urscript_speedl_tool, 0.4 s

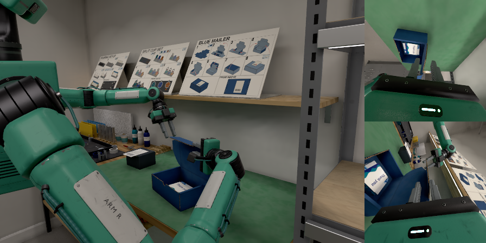R 41 264 845, -41 2 91, 6 -100 5, 24. L -65 266 1086, 33 85 -42, 83 -5 55, 30. Base. Camera 473, -1 19 98, 100 3 0

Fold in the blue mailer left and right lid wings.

speedl(in_tool([-0.035, 0.022, -0.159, 0.32, 0.32, -0.38]), a=5) # right
rq_move(199) # right
speedl(in_tool([-0.002, -0.001, 0.001, 0.00, 0.00, 0.00]), a=5) # left
rq_move(186) # left
set_base([0.000, 0.000, 0.000])
